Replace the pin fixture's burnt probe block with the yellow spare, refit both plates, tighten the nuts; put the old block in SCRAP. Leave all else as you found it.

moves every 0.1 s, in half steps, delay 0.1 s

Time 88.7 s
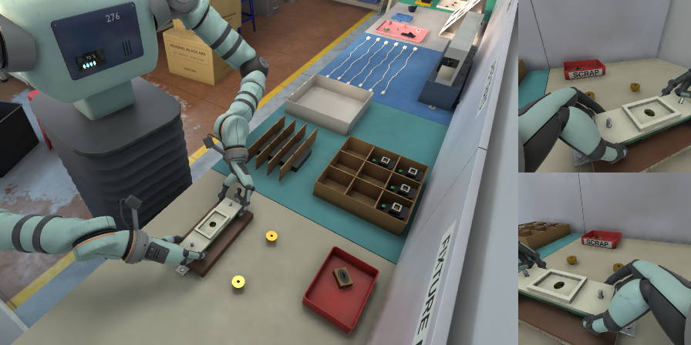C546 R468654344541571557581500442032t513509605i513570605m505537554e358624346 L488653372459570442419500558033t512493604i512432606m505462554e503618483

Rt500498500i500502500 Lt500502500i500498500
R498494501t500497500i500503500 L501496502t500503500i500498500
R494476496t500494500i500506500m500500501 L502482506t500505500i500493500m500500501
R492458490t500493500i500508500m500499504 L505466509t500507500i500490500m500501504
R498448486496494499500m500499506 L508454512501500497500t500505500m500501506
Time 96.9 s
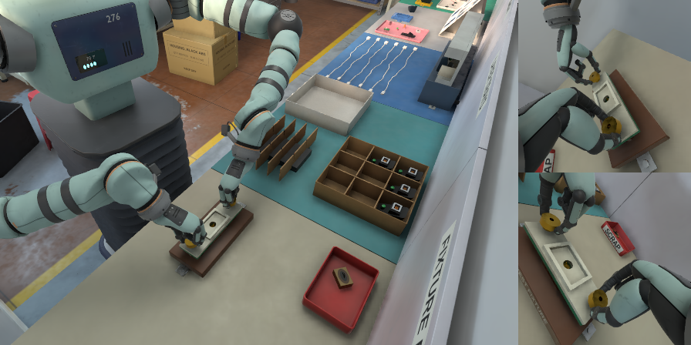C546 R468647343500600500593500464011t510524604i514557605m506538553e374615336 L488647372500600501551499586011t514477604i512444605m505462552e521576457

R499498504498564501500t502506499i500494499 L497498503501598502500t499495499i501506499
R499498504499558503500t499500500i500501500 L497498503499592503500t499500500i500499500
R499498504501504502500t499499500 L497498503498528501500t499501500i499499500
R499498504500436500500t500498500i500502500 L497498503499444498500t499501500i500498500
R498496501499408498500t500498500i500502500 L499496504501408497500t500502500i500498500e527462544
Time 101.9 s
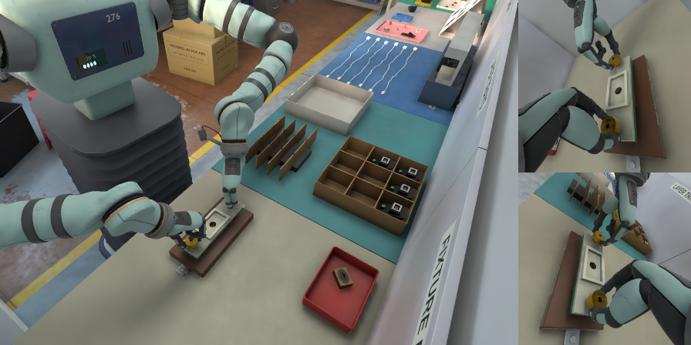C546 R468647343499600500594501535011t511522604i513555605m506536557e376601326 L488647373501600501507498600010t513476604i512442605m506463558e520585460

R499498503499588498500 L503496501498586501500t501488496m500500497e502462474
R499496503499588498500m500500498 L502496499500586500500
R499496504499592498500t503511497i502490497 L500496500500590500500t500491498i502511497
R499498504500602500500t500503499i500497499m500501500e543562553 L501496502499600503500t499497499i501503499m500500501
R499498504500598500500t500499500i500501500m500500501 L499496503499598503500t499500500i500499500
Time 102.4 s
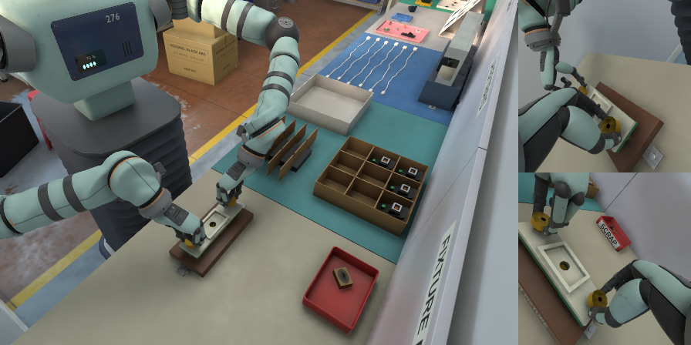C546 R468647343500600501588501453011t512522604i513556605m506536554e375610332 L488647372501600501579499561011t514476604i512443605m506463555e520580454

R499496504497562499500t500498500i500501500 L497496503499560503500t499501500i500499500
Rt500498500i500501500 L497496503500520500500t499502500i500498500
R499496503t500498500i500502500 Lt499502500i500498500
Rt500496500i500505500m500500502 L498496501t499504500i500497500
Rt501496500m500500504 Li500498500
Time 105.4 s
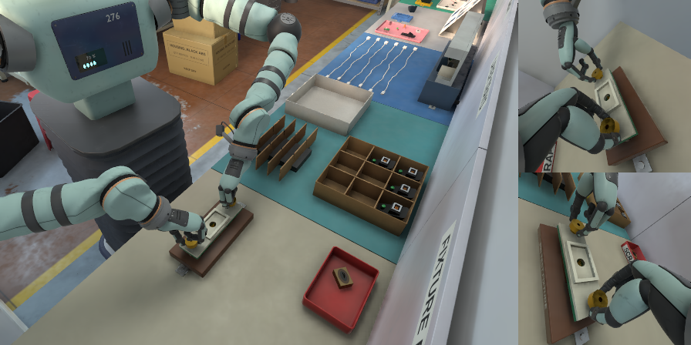C546 R468647343499600500600501496011t511523604i514555605m505536558e374600325 L488647373501600501543499590010t513476604i514443606m506463557e521579458

R499498503500600500500t502506499i500494499m500500499 L500496500501596502500t500494498i500507498m500500499
R499498503498604501500t501500500i499500500m500500502 L500496500499600503500t499500500i500499500m500500502
R501496502498544501500t500499500i500501500m500500502 L498496501499544503500t499500500i501498500m500500502
R499498503498456501500t500498500i500502500 L498496501500460500500t499501500i501498500
R497498503500410500500t500499500 L499496503501414497500t499501500i501497500
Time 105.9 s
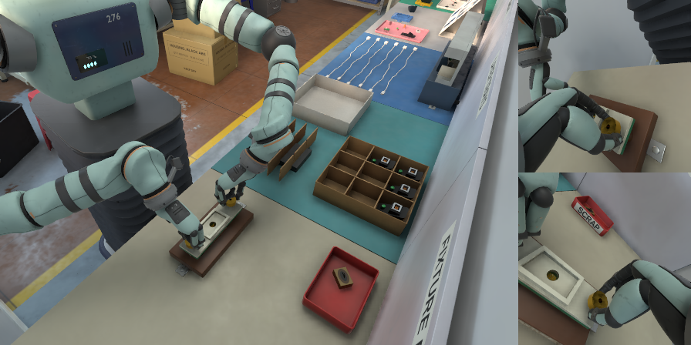C546 R468647344500600500579500439014t511520605i513557605m505536558e380612334 L488647372500600500586500551013t514478604i514442606m506463557e517584450

R497496503500404500500t500497500i501504500 L497496503500408500500t499504500i500496500
R498496501500406500500t500497499 L496498501498412501500t499506500i499496500m500500502
R500496500502408499500i501503500 L496498501499416503500m500500504e504510520
R500496500502410499500i499502500m500500501 L498496501499416503500t500503500i499499500
R502496499502406499500t501499501m500500503 L501498502500408500500t500501500
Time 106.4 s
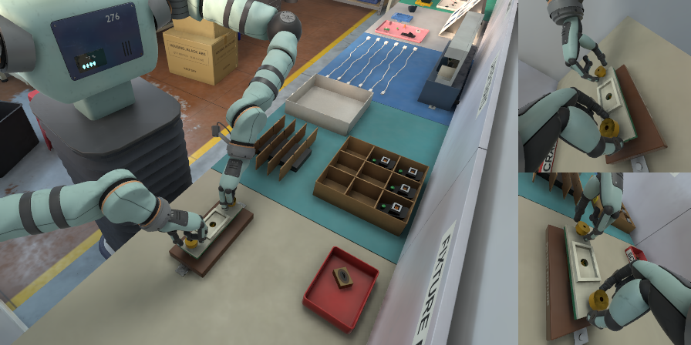C546 R468647344499600499598501521019t511517604i514561606m505536559e374599325 L487647373500600501521499598021t513484604i513437606m506464560e521578458

R501494502502396499500t501501501i498499500m500500504 L500496500499398498500t500498500i500502500m499500502
R501494502502390499500t501504501i499495500 L502496499499394498500t500495500i500506500
R501496502502390499500t501505500i500494500 L502496499499392498500
R499496504502392499500t501505500i500494500 L500498500499392498500t500496500i500506500
R499496504500396500500t500501500i500498500 L499498503501400497500t500497500i500505499
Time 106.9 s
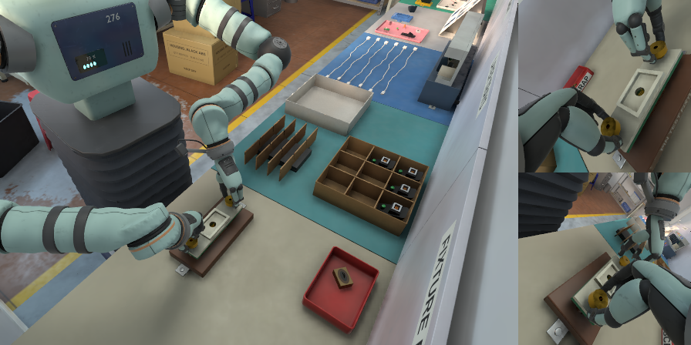C546 R468647343500600500536500593015t512520605i513558606m505536562e388595325 L488647372498600500431499573015t513480604i513441606m505464562e515592453

R499496503500464500500t501506499i501492498m500500499 L499498503501466497500t500499500i500503499
R499496503498552501500t501512497i502487496m500500497 L499498503501548497500t501494499i501509498m500500499
R496496501498598501500t501516495i502483494 L497496503501594497500t501488497i502513496m500500497e543464553
R496496501500610500500i502485495m500500497 L497496503499606498500t500485496i502515496
R498496501500612500500t503516496i502484495m500500497 L499496503500608500500i502517495m500500497
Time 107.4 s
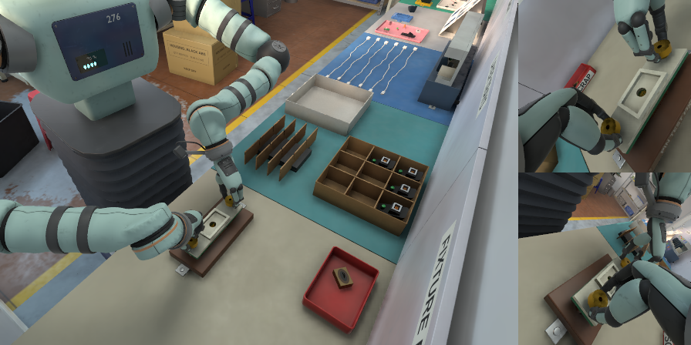C546 R468647343499600500551501586011t511523604i513556605m505536560e389595325 L488647372500600500444500583012t514478604i513443605m505464561e514594453

R498496501499610498500e436500491 L499496504500608500500t499486496i502517495m500500497
R499496503501604497500m500500497 L501496504500600500500
R499496503501594497500t503515496 L501496504501590502500m500500497e514428485
R499496504499590498500 L504496501501584502500
R499496504499590498500m500500498 L506496498498582501500e495494478
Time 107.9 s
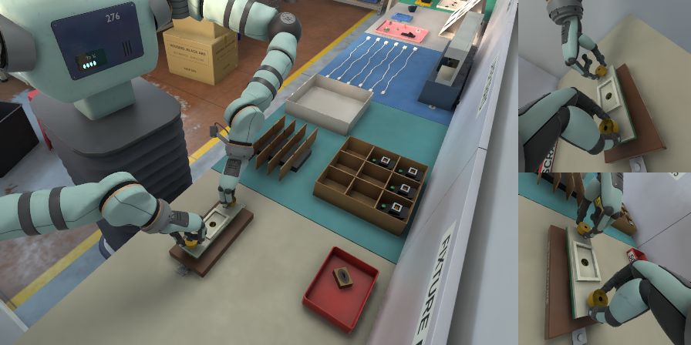C546 R468647343499600500600501509011t512523604i513556605m505536556e374596323 L487647373500600501533498594010t513476604i513444605m505464557e521579458

R499496504499590498500t502513496i502486496 L506496498498584501500t500489497i501514496m500500498
R501496504499596498500t501505499i501494499m500500499 L504496499501592502500t498495499i500505499m500500499
R501496502499600498500t500499500i501500500m500500501 L502496499499596503500t498500500i500499500m500500501
R501496502499536498500t500499500i500501500 L502494499499536503500t498501500i501498500
R501496504499452498500t501498500i500502500 L499496498500452500500t498501500i501498500
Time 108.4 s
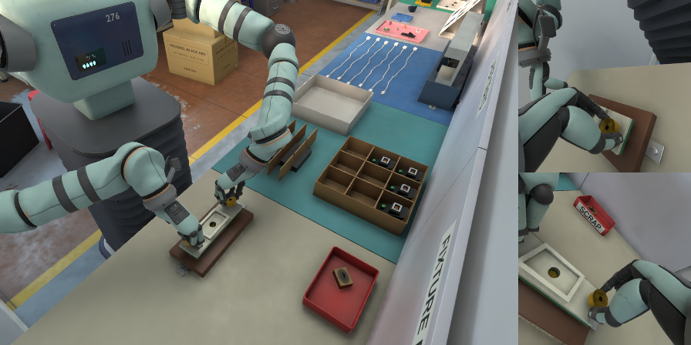C546 R468647344499600501574501433013t511522604i513558606m505536555e380608331 L488647373500600500590500544013t515478604i513443605m505464555e517583450

R499494504499412498500t501498500i500502500 L500496500499414498500t498502500i500498500
R498494501499408498500t501496500i500505500m500500501 L498496501498412501500t499503500i500498500
R498494501501410497500t500496500m500500503 L497496503499416503500i500497500
R500496500502412499500m500500505 L495496504501418502500t500503500i500498500m500500502e502518520
R502496499501412497500t500498500m500500505 L496496501500416500500t499503500m500500504e494566525
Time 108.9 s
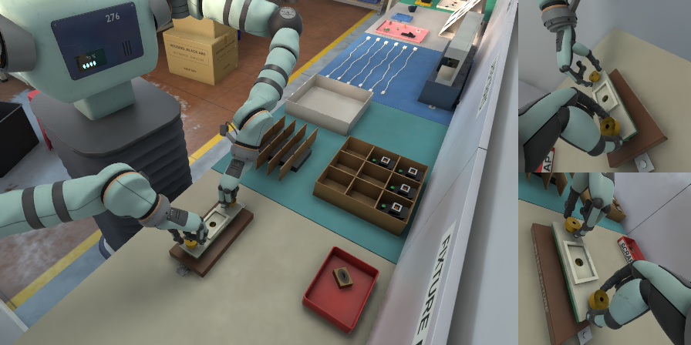C546 R468647344499600500600501505019t512517604i513562605m505536557e374597324 L488647373500600501536499593018t513481604i513438606m505464556e521575456

R501494502501406497500 L502498499499406498500i499500500m500500505
R501494502502398499500t501503500i500498500m500500502 L504496499499398498500t499498500i499502500m500500504
R501494502502392499500t501506500i500495500 L502496499497392499500t500495500i500505500
R501496502502390499500t500505500 L500498500499392498500i500506500
R499496504502390499500t500505500i500495500 L500498500501392497500t500496500i500506500
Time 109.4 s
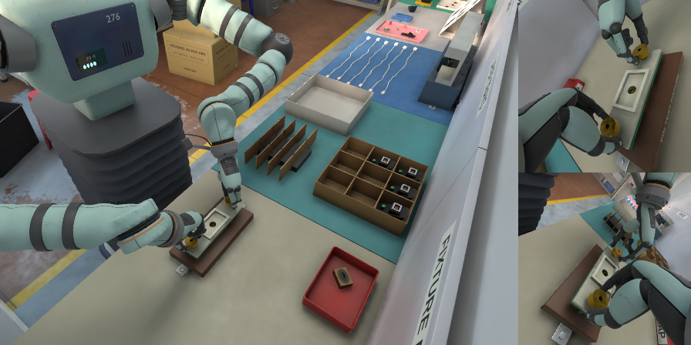C546 R468647343500600500555500584016t513520604i513560605m505536562e384592323 L488647372498600500448499585016t513480604i513440606m505464562e517591457

R499496504500396500500t500501500i500498500 L501498502501400497500t500499500i500503499e450538436
R499496504498464501500t500506499i500493499 L499496504501466496500t501494499i501508498m500500499
R499496504498550501500t501512497i502487497m500500498 L499496504501548497500t502488497i502513496m500500497
R497496503498598501500t501516495i502483495m500500497 L499496504502592499500t501485495i502515495
R496496501500610500500t503516495i502486495 L497496503499606498500t500484495i502516495m500500497e543454555
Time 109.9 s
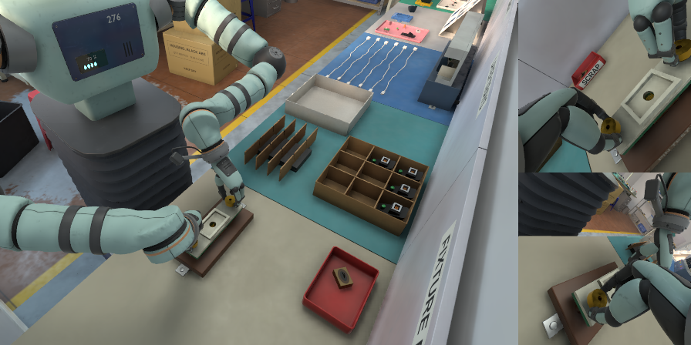C546 R468647343500600500533500594012t511522604i513556605m505536561e394592326 L488647372499600500429499570011t514477604i513444605m505464560e512597450

R496496501500610500500t504517495i502484495m500500497 L499496503500608500500m500500497
R497496503500610500500m500500497e439492488 L499496503500608500500t500486496
R497496505499604498500 L499496503499602503500m500500497
R498496507501596497500m500500497 L499496503499594503500e514432485
R498496507501592497500 L503496501500586500500
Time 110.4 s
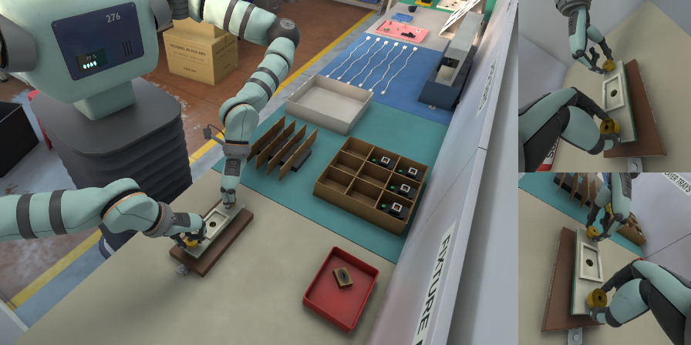C546 R468647343499600499597501523011t511523604i513556605m505536557e376591321 L488647373500600501519499598010t512476604i513443605m505464556e521583460

R498496507499592498500 L504496499500584500500m500500498e493502479
R500496506499594498500t504512497i501488497m500500499 L502496499498588501500t501489497i502512497
R502496506499600498500t501504499i500496499m500500501 L499496503498598501500t498496499i500504499m500499500
R502496506499600498500t500499500i501500500m500500501 L499496503498598501500t498500500i500499500m500500501
R501496504497566499500t500499500i501501500 L498496501499562503500t498501500i500498500
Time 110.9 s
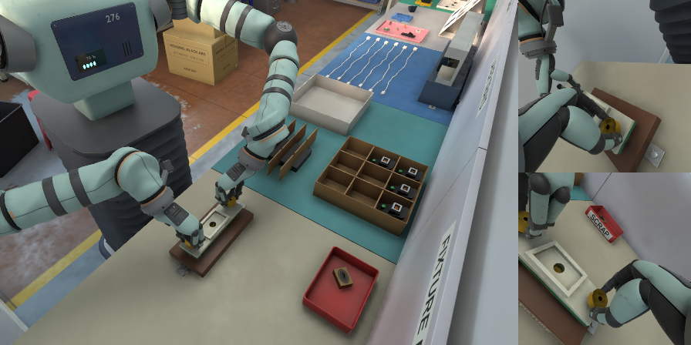C546 R468647343500600501579501439012t510522604i512557605m505536555e379602327 L488647372501600500586499551012t514478604i513443605m505463554e519582453

Rt501498500i501502500 L498496501501522502500t498501500i500498500
Ri500502500 Lt499501500i500497500
Rt502496500i500505500m500500501 Lt499503499i500496500
Rt502496500i499504500m500500504 Li500497500
Rt502497500m500500505
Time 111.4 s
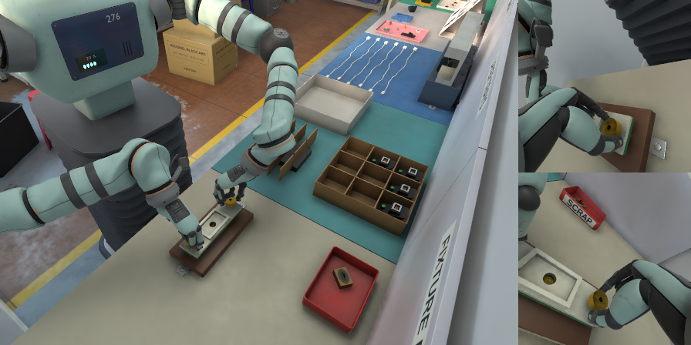C546 R468647344500600500566500425017t510518604i513561605m505536556e384607331 L488647372499600500594501534017t513481604i513439605m505464555e516585448

R501496502500484500500m500500505 L499498503499484498500t500502500m500500503
R499496503500442500500 L499498503501444497500m500500505
R499496503500410500500t501500500 L501498504502412499500t500501501m500500505e528468546
R498496501502406499500m500501501 L499496504500408500500t500501501i500499500m500500504
R498496501502410499500 L497496503498414501500m500500503
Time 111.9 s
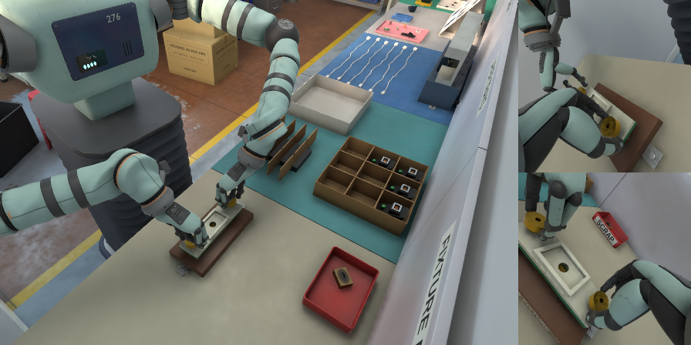C546 R468647344499600500593501463020t512516604i513562605m505536562e378601326 L488647372501600501568498573020t513483604i513438605m505464560e519581454

R498496501501414497500 L496496501498418501500e507486515
R497496499501416497500 L496496501500420500500e499536521
R500496500500414500500 L499498503500416500500
R500496500500406500500 L501498502498406501500
R501496502502398499500t500503500i500496500 L502496499497398499500t500495500i500504500
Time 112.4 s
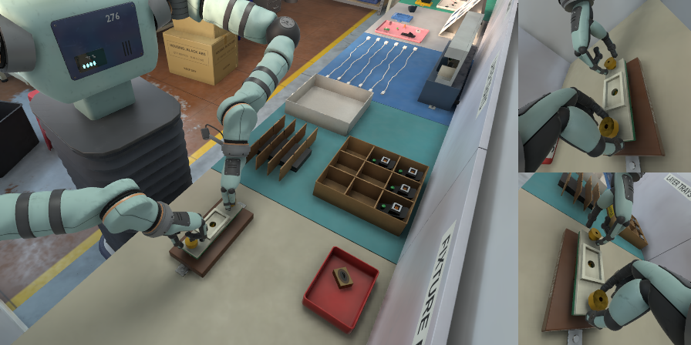C546 R468647343499600499590501543021t512516604i513563605m505537562e377589321 L488647373500600502497498600021t513484605i513437605m505464562e521581459

R501496502502392499500t500504500i500495500 L502496499499394498500t500494500i500505500
R501494502502392499500t500504500i500495500 L500496500499392498500i500505500e461544443
R499496504500392500500t500504500i500495500 L500498500501392497500t500495500i500505500
R499496504500418500500i500499500 L499498503501420497500t500498499i500503499
R499496503500498500500t500503501 L499498503501500497500t501492498i501508498m500500499
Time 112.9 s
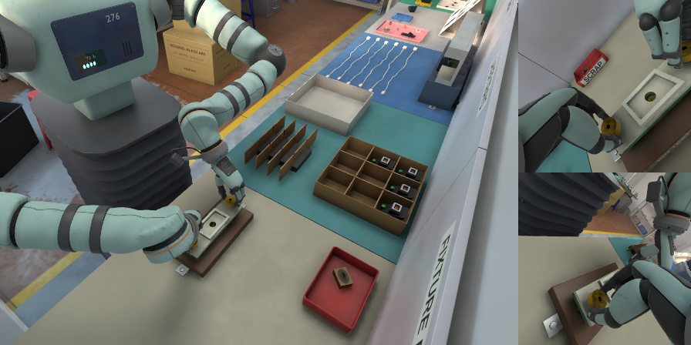C546 R468647343500600501514499599014t513521604i513558606m505537562e395590325 L488647372499600500416499554014t512479605i513441606m505464562e512595448

R497498503499572503500t501503500i501494499 L499498503501572497500t502486496i502513496m500500497e534474539
R495498504498602501500t501509498i502488497m500500498 L497496503499600498500t501484495i502514496
R496496501500608500500t502515495i503483495m500500497 L497496503500606500500t501484495i502515496m500500497
R498496501500608500500i502484495 L499496503500608500500m500500497
R497498503500604500500t503516495i502483494m500500497 L499496503501606502500t501486496e526438521
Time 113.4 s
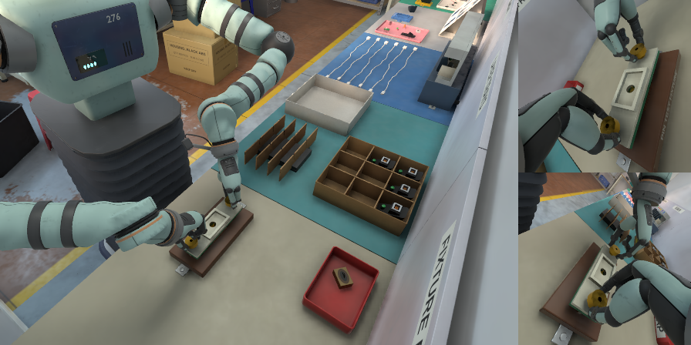C546 R468647343499600500575501566011t512523604i514556605m505537560e383589322 L488647373500600501469499595011t513476604i513442605m505464559e518590456

R497496503501594497500i501483495e470500497 L499496503499596503500m500500497
R497496505501584497500m500500497 L499496503499586503500e508432479
R497496505499582498500 L500494500500580500500
R499496504499582498500 L502494499500578500500i503517495m500500498e492510482
R499496504499586498500t502512497i502487496m500500498 L500496500498582501500t502490497i502512497
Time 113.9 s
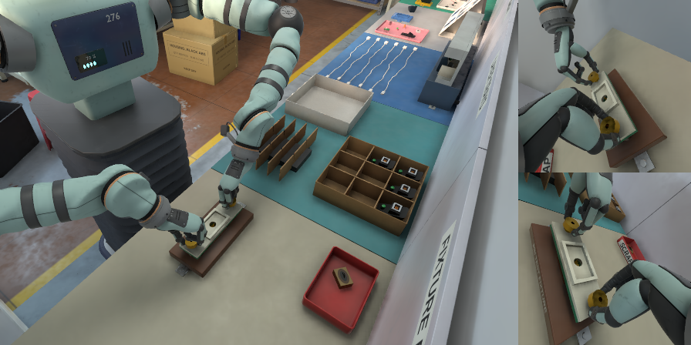C546 R468647343499600500599501489011t512523604i513556605m506537556e376591321 L488647373501600501551498586011t513476604i513442605m505464555e521574456

R499496504500594500500t501504499i501495499m500501500 L499496503498592501500t499496499i500504499m500499500
R499496504498588501500t500499500i500501500m500500501 L497494503498586501500t499500500i500499500m500500501
R501496504497518499500t500498500i500501500 L496496501499516503500t499501500i500498500
R499496504497440499500t501498500i500502500 L498496501500440500500t499501500i500498500e517476526
R497494503499412498500t501498500i500502500 L499496503501412497500t499501499i500497500
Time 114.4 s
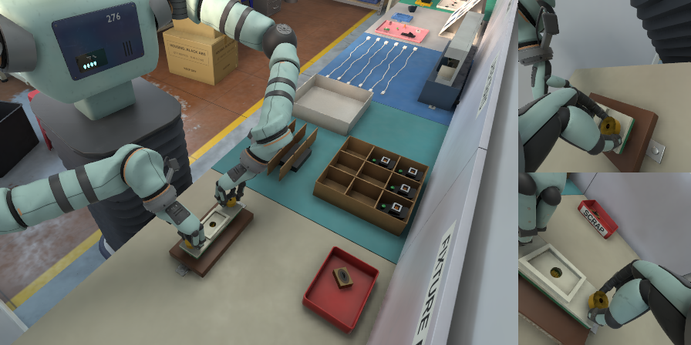C546 R468647344500600500584500445015t511520604i513557606m506537557e381600327 L488647372500600500583500555014t512478604i513441605m505464555e518583451

R498496501500414500500t500496500i500505500m500500501 L497496503500416500500t500503500i500496500
R500498500500416500500t500497500m500500503 L497496503499420503500t500504500i500498500m500500501e510470511
R500496500502416499500m500500504 L495498504501420502500t500504500m500500504e504530524
R500494500502418499500t501499500m500500504 L496498501500420500500t501503500m500500505e494568527
R502494499499412498500 L502496499499410498500m500500505
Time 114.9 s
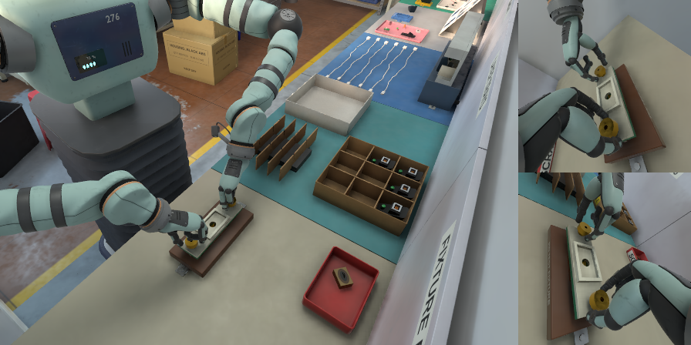C546 R468647344499600500597501523020t512517604i513562606m506537560e376588320 L487648373500600502520498598019t512482604i512437605m505464557e522576458

R500494500499402498500t501502500i500497499m500500502 L503496501499400498500t501499500i500501500m500499504
R501496502502394499500t500505500i500494499 L500496500497394499500t500496500i500505500
R499496504502392499500i500494500 L500496500499392498500
R499496504502392499500t500504500 L501498502501394497500t500496500i500505500m500500501e456544436
R499496504500398500500t500503500i500496500 L501498502501400497500i500505500
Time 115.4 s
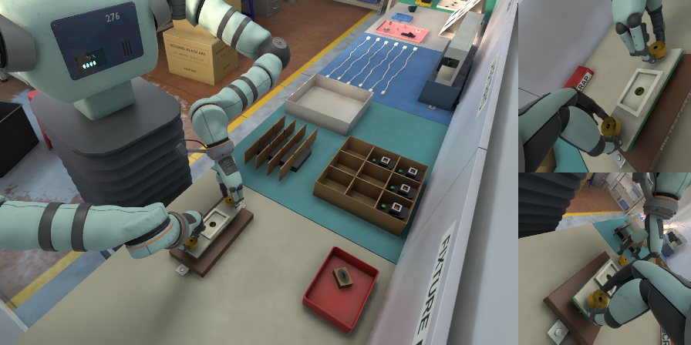C546 R468647343500600500538500592014t513521604i513558605m506537562e389588323 L488647372498600500432499573015t513480604i513441605m505463562e515592454

R501496504500466500500 L499498503501466497500t500497501i500499500
R499496503499550503500t500509498i501490497m500500498 L497498503501548497500t501500500i500502499
R495496504499594503500t501512497i502489497m500500497 L497498505499592498500t501493498i501508498m500500499e541464554
R497496503498606501500t502512497i502489497 L497496503500606500500t501487496i502514496m500500497
R498498501497608499500t503513496i502488496m500500497 L499496503500608500500t501486496i502516496
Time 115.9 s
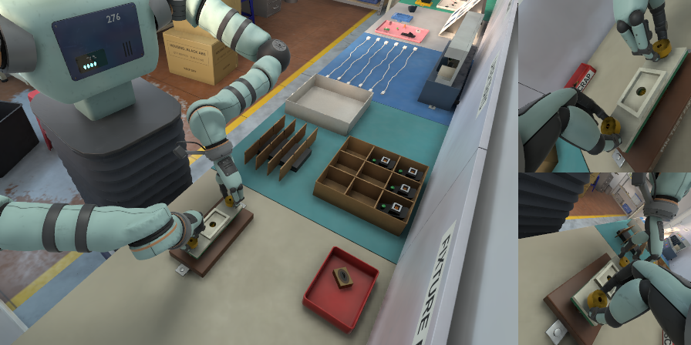C546 R468647343499600500553501585012t511522604i513556605m506537560e390588323 L488647372500600500444500583012t513477604i512442605m505463562e515593453

R498498501499606498500t504515496i502487496m500500497 L499498503500608500500i503517495m500500497
R497496503501598497500 L499496503501600502500m500500497
R497496505502590499500t503514496m500500497e474524504 L499496503499590503500e513426483
R497496505502586499500 L501496502499584503500m500500497
R497496505499586498500 L501496502500582500500e495496478
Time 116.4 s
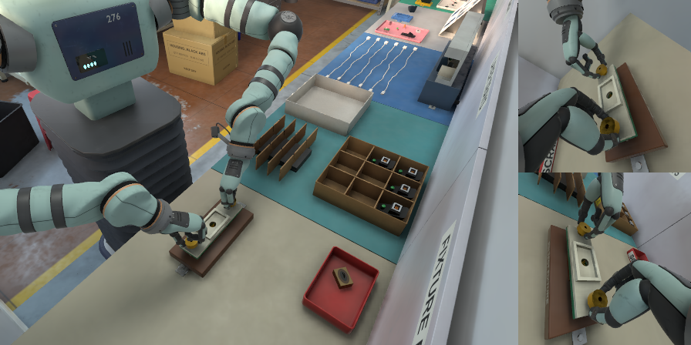C546 R468647343499600501600501509011t511523604i514556605m506537556e377586320 L488648373500600501533499594011t512476604i513443605m505463558e521577458

R499496504497586499500t504512497i501489497m500500498 L500496500500584500500t502490497i502514496m500500498
R502496506497594499500t501505499i500495499m500500499 L499496503501592502500t500495499i501506499m500500501
R501496504497596499500t500499500i500499500m500500501 L497496503499594503500t499500500i500499500
R501496504497534499500t500499500i500501500 L497496503498534501500t499501500i500498500
R499496504498452501500t501498500i501502500 L499496503500452500500t499501500i500498500
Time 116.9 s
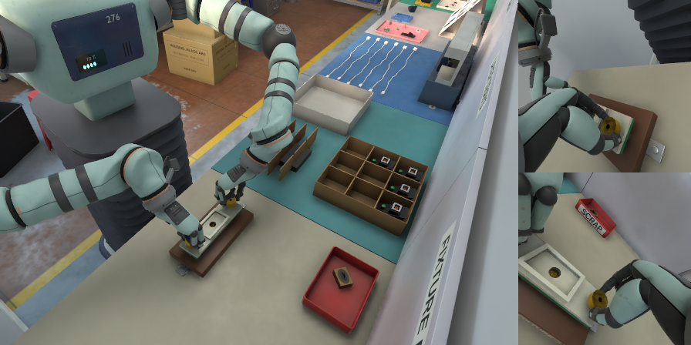C546 R468647343500600501576500435013t510521604i514556605m506537555e382599326 L488647372500600500590500544013t513478604i513442605m505463557e517583450

R497496503500414500500t501499500i501503500 L499496503499414498500t499501500i500497500e523460537
R496496501500412500500t500497500i500504500 L497496503499414498500t500503500i500497500
R498496501499416498500 L497496503500420500500t500502500e511458509
R500498500500416500500t500497500m500500501 L495498504499422503500e505518522
R502496499500418500500t501498500i499501500m500500504 L496498501499420503500t500503500m500500502e497564528
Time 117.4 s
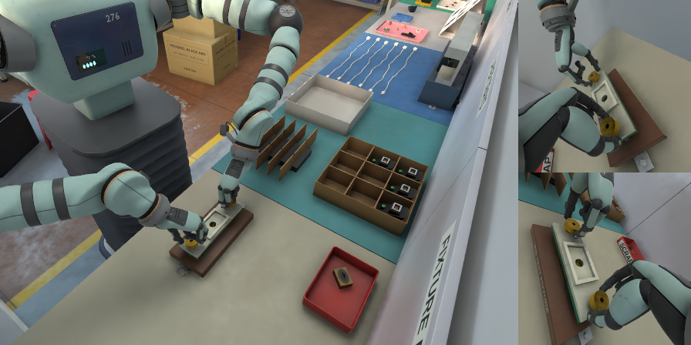C546 R468647344499600500600501504019t511518604i514561605m506537556e376590321 L488647373501600501538498593017t512480604i513438605m505463557e521574456

R502496499500412500500i499501500m500500505 L503496501500410500500m500500504
R500496500500402500500t501501500m500500505 L503496501499400498500t501500500m500500505
R501494502502396499500t501505500i499496500 L500496500497396499500t501496500i500504500
R499494504504394499500 L497496499499394498500
R499496504502392499500i500495500 L500498500501392497500i499504500
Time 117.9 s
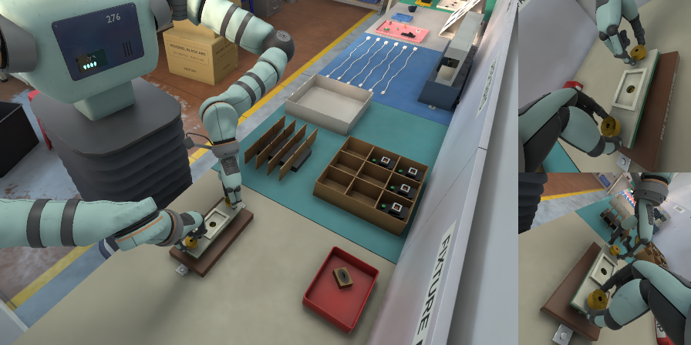C546 R468647343499600500560501580017t512519604i513560605m506537562e384586321 L488647373498600500451499587016t513480604i513439605m505463562e518589457

R499498504500394500500t500503500i500495500 L501498502501394497500t500497500i500504500
R499496504500448500500t500501500i501497500 L499498503501450497500t500498500
R499496503498534501500t500508499i501491498m500500499 L497498503501534497500t501491498i501509498m500500498e514486517
R497498503498588501500t501514497i502486496m500500497 L497498505499588498500t502485496i502514496m500500497
R496498501500606500500t502515496i502485495 L497496503499606498500t501486496i502513496
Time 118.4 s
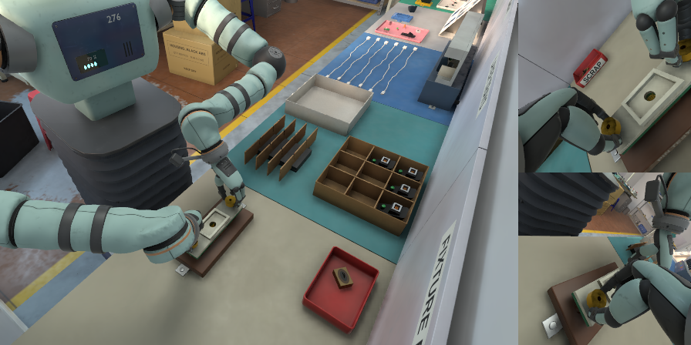C546 R469647343500600500531500595012t511522604i513557605m506537562e395588325 L488647372499600500426499568013t513478604i513442605m506463561e511596449

R496498501500608500500t504517495i502484495m500500497 L499496503500608500500t501486496i502514496m500500497e539450548
R496498501500608500500m500500497 L499498503501608502500m500500497
R496496506500600500500 L499496503500602500500
R496496508501590497500m500500497e473516502 L497496503498592501500m500500497e515430489
R496498508501586497500 L499496503499584503500
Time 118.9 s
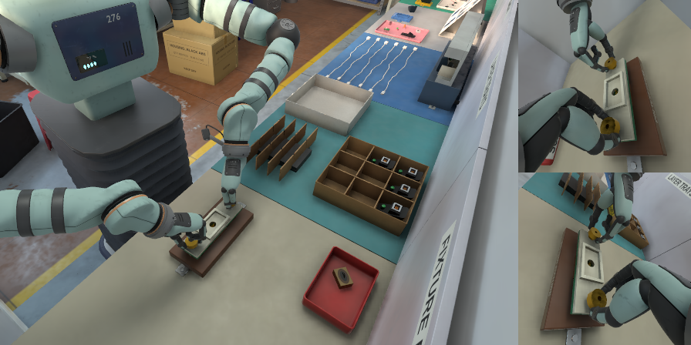C546 R468647343498600499596502528011t510523604i512556605m506537557e379582319 L488648373501600501515499599011t512476604i513442605m506463557e521583459

R498496507501588497500 L503496501500582500500e495488478
R500496506499588498500t506515496i503485496m500500498 L500496500500584500500t502488497m500500498
R500496506499592498500t503507498i501493498m500500499 L499496503498590501500t500494499i501507499m500500499
R502496506499600498500t500499500i500499500m500500501 L499496503499600503500t499500500i500499500m500500501
R502496508497578499500i500501500 L497496503499578503500t499501500i500499500
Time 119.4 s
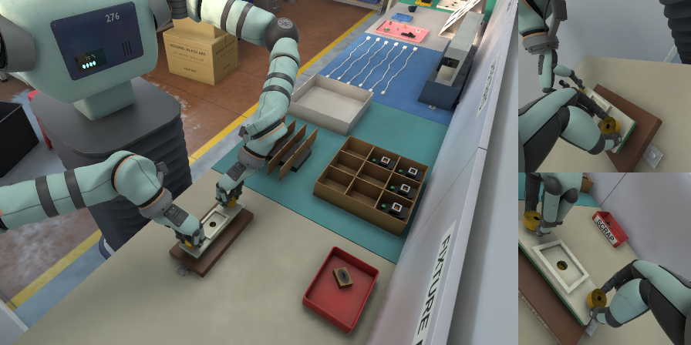C546 R468647343500600501585501447011t510523604i513556605m506537554e379594323 L488647372501600500582499557012t514477604i513442605m506463554e519581454

R502496506497536499500t500499500i500502500 L496496501498536501500t499501500i500498500
Rt501499500i500502500 Lt499501500i500498500
Rt502498500i500503500 Lt498502500i500497500
Rt503495500i500504500m500500503 Lt498502499
Rt503496500m500500504
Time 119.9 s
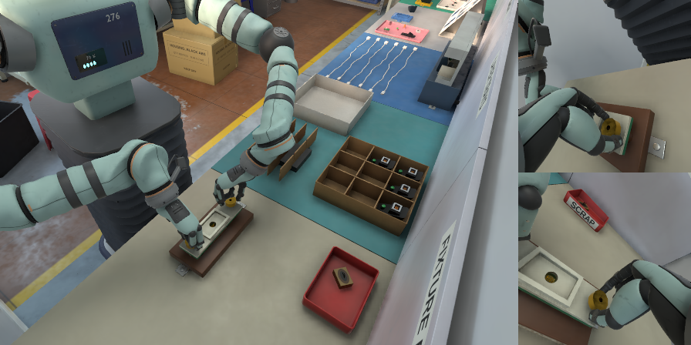C546 R468647344500600500569500428016t510519604i512559605m506537556e384600327 L488647372500600500594500534017t513481604i513439605m506463556e516584448

Rm499500505
R499496503500480500500 L499498503502480499500t500501500m500500502
R499496503500438500500 L499498503502440499500t501502501m500500504
R499496503500410500500m500500501 L499498504500412500500m500500505e529464543
R498496501500408500500m500500501 L499496503498410501500
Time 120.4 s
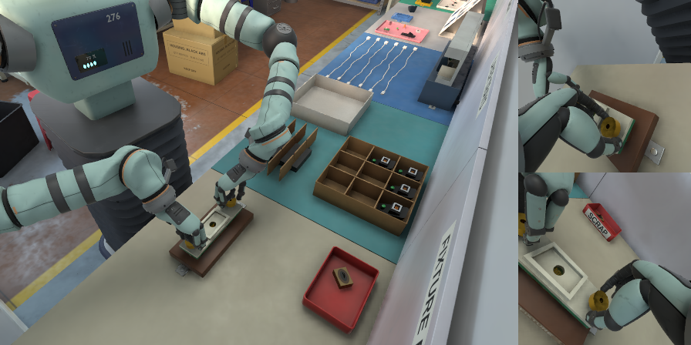C546 R468647344499600500587501452021t512516604i513562605m505537561e381597325 L488648372501600501580499560020t512483604i513438605m506463559e518583451

R498496501502412499500 L499496503498416501500m500500503e515452514
R497496499502416499500 L497496503501420502500e507490515
R499496498501418497500 L496496501501422502500e500534521
R502496499502414499500 L498496501500416500500
R502494499500406500500 L501496502499406498500
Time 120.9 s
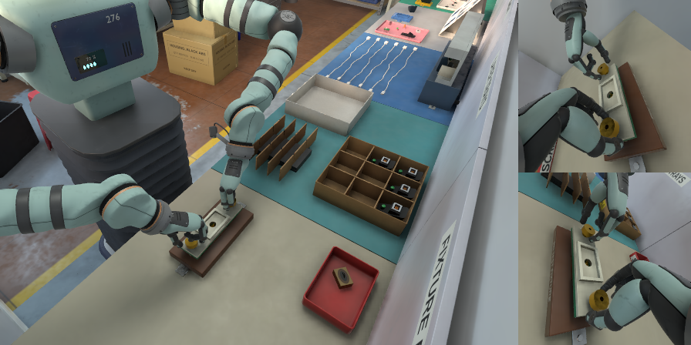C546 R468648343499600499595501530021t512516604i513562605m505536562e377585319 L488647373499600502514498599021t513484605i513438605m506463562e522577458

R501494502502398499500t501504500i500496500 L502496499497398499500t500495500i500505500
R499496503502392499500i500495500 L502498499497394499500
R499496504501392497500i500495500 L500498500499394498500t500495500i500505500
R499496504502394499500t500504500i500495500 L498498501501396497500t500495500i500500499e453538433
R499496503500428500500i500501500 L499498503501428497500t500497499i500504499
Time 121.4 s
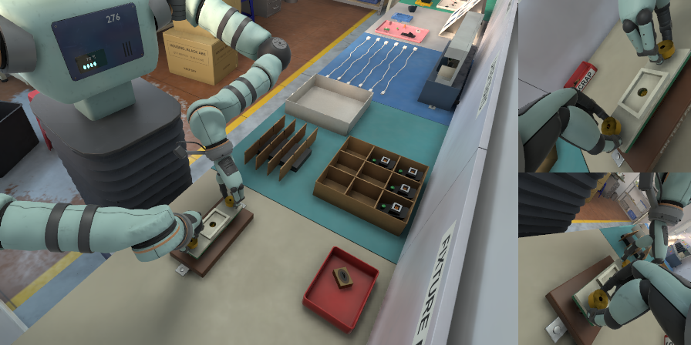C546 R468647343500600500528500596016t513519604i513559605m505536562e391587323 L488647372498600499427499568014t513479605i513442606m506463562e515592452

R499496503498508501500i500501500 L499498503501508497500t501492498i501510498m500500498
R499496503498576501500t500501500i500496499 L499498503501574497500t502486496i502516496m500500497
R499496503498604501500t501506499i501489498m500500499 L497496503499598498500t502485496
R498496501500608500500t501512497i502484496m500500497 L497496503500602500500t500484495i502515495m500500497e537454549
R498498501500606500500t502515496i503483495 L499496503500602500500i502516495m500500497
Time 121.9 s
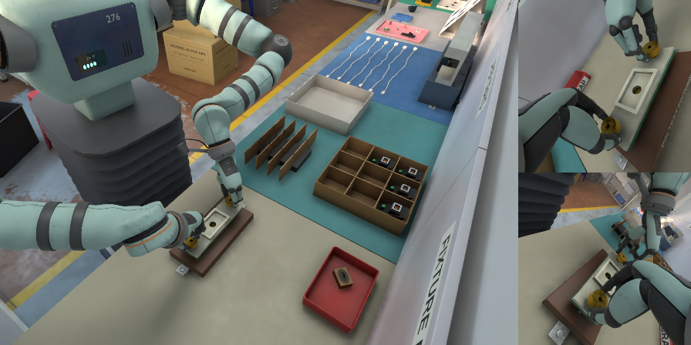C546 R468647343499600499561501579013t512521604i513557605m505537561e388587322 L488647372500600500454500589011t514476604i513443605m506463560e516591454

R496498501500600500500t501516496i502483495m500500497 L499498503501598502500t500486496
R495496504501592497500t502515496m500500497e472496497 L499496503501592502500i503517495m500500497
R497496505501588497500e477534507 L499496503498586501500
R497498503499586498500m500500497 L500496500498582501500e500474481
R499496503499586498500 L502496499500580500500t501488496i503516495m500500498e491524486
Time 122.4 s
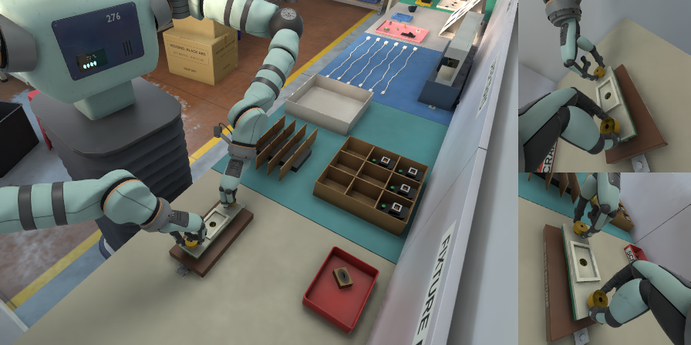C546 R468647343499600500600501503011t512522604i512556605m505537557e377585320 L488648373501600501538499593011t513476604i512443605m506463555e521575457

R499496503499590498500t502509498i502489497 L500496500500584500500t500493498i501510498
R499496503499598498500t500502500i501497500m500500501 L499496503498592501500t499498500i500502500m500500501
R501496502497578499500t499499500i500501500 L497496503499574503500t499500500i500499500m500500501
R501498504497502499500t500498500 L498496501501500502500t499501500i500499500
R499498504498432501500t500498500i499502500m500500501 L498496501501432497500t499501500i500498500
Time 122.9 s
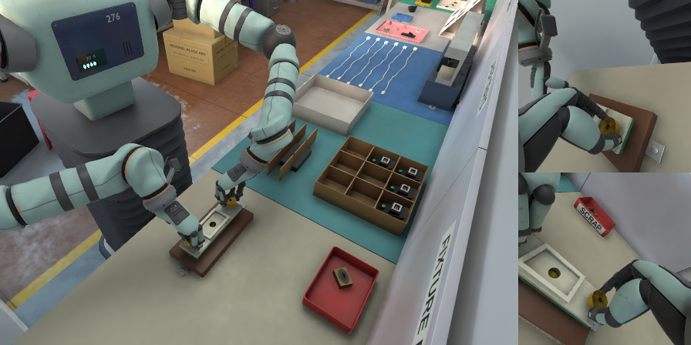C546 R468647344500600500577500437014t511521604i513558606m505537556e382598325 L488647372500600500587500548013t513478604i512442605m506463555e517583451

R497496503500410500500t501498500i500502500 L499496503499412498500t500502500i500497500
R498496501501410497500t500496500i500505500m500500502 L497496503498416501500t500504500i500496500
R500496500501412497500t501497500 L495498504501420502500e507490516
R500496500500412500500m500500502 L497498503501418502500t500503500i500499500m500500502e499548528
R500494500500410500500m500500504 L500498500498412501500t500502500m500500504
